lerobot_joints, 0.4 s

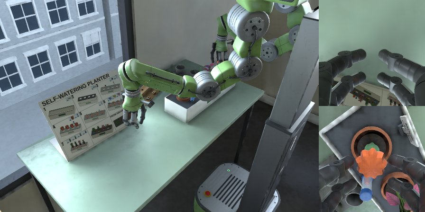R joints 5 -37 70 75 128 137 -27, 404 -224 969, 0 0 -100, -86 51 0, 46, tips 18 -31 146, 18 31 147, -18 31 147, -18 -30 146. L joints 51 -8 54 68 116 152 -8, 344 519 1000, -1 0 -100, -28 96 0, 16, tips 19 16 147, 18 -16 146, -18 -16 147, -18 16 146. Torso joints 830. Base. Camera -309 1069 1744, 54 -58 -61, -73 -68 0
{"right_j1.pos": 5.0, "right_j2.pos": -36.8, "right_j3.pos": 70.0, "right_j4.pos": 74.8, "right_j5.pos": 128.1, "right_j6.pos": 137.5, "right_j7.pos": -26.7, "right_grip.pos": 36, "right_thumb_x.pos": 18.5, "right_thumb_y.pos": -31.0, "right_thumb_z.pos": 146.4, "right_index_x.pos": 18.4, "right_index_y.pos": 30.7, "right_index_z.pos": 146.9, "right_middle_x.pos": -18.4, "right_middle_y.pos": 30.7, "right_middle_z.pos": 146.6, "right_ring_x.pos": -18.4, "right_ring_y.pos": -30.4, "right_ring_z.pos": 146.4, "left_j1.pos": 50.5, "left_j2.pos": -8.3, "left_j3.pos": 54.5, "left_j4.pos": 68.2, "left_j5.pos": 116.1, "left_j6.pos": 152.1, "left_j7.pos": -8.0, "left_grip.pos": 12, "left_thumb_x.pos": 18.7, "left_thumb_y.pos": 15.9, "left_thumb_z.pos": 146.5, "left_index_x.pos": 18.4, "left_index_y.pos": -15.6, "left_index_z.pos": 146.3, "left_middle_x.pos": -18.4, "left_middle_y.pos": -16.0, "left_middle_z.pos": 146.6, "left_ring_x.pos": -18.4, "left_ring_y.pos": 15.8, "left_ring_z.pos": 146.1, "t1.pos": 830.4, "forward.pos": 0.0, "left.pos": 0.0, "turn_left.pos": 0.0}

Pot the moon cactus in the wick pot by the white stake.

{"right_j1.pos": 6.1, "right_j2.pos": -33.2, "right_j3.pos": 78.8, "right_j4.pos": 66.9, "right_j5.pos": 121.0, "right_j6.pos": 146.7, "right_j7.pos": -32.7, "right_grip.pos": 37, "right_thumb_x.pos": 18.4, "right_thumb_y.pos": -31.1, "right_thumb_z.pos": 146.4, "right_index_x.pos": 18.4, "right_index_y.pos": 30.8, "right_index_z.pos": 146.8, "right_middle_x.pos": -18.4, "right_middle_y.pos": 30.4, "right_middle_z.pos": 146.7, "right_ring_x.pos": -18.4, "right_ring_y.pos": -30.7, "right_ring_z.pos": 146.5, "left_j1.pos": 50.4, "left_j2.pos": -8.2, "left_j3.pos": 54.4, "left_j4.pos": 68.1, "left_j5.pos": 116.1, "left_j6.pos": 152.1, "left_j7.pos": -7.8, "left_grip.pos": 13, "left_thumb_x.pos": 18.8, "left_thumb_y.pos": 15.4, "left_thumb_z.pos": 145.7, "left_index_x.pos": 18.4, "left_index_y.pos": -15.2, "left_index_z.pos": 146.2, "left_middle_x.pos": -18.4, "left_middle_y.pos": -16.3, "left_middle_z.pos": 146.5, "left_ring_x.pos": -18.4, "left_ring_y.pos": 15.9, "left_ring_z.pos": 146.1, "t1.pos": 830.3, "forward.pos": 0.1, "left.pos": 0.0, "turn_left.pos": 0.0}
